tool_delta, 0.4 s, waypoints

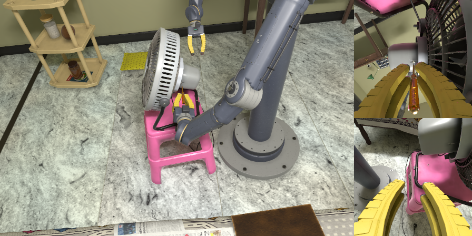R 28 931 1313, 1 64 -77, -100 0 -2, 35. L -64 929 962, -5 4 100, -96 -28 -4, 9. Camera 1589, -7 74 66, 100 10 0

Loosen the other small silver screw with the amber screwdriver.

R500500500500500500499 L502500502500500500491
